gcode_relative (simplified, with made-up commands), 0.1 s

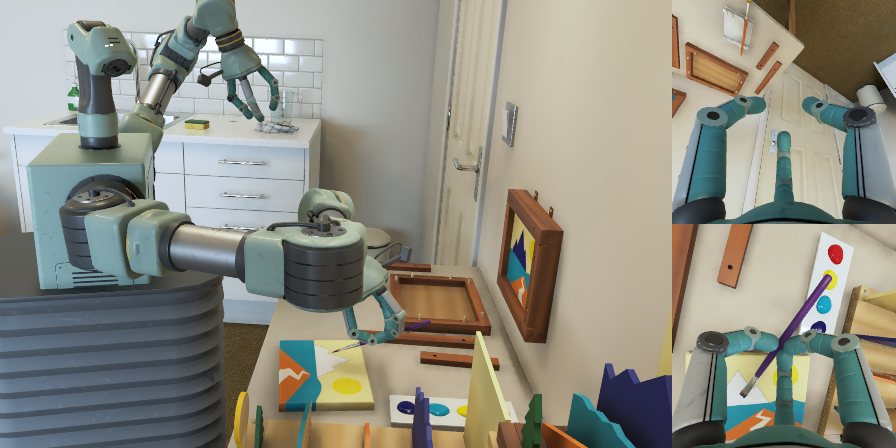R 488 -242 88, 44 -25 -86, -50 -87 0, 4, tips 0 -15 132, 7 4 131, -6 4 132. L 333 281 392, 40 8 -91, -70 67 -24, 47, tips 0 32 147, 27 -16 146, -27 -16 146. Base. Camera 166 -1123 593, 23 92 -31, 97 -23 4

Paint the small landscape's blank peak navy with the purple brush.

T1 G91 G1 X0.0 Y0.0 Z0.0 A0.0 B0.0 C0.0 S0.0
T2 G91 G1 X0.0 Y0.0 Z0.0 A0.0 B0.0 C0.0 S47.2
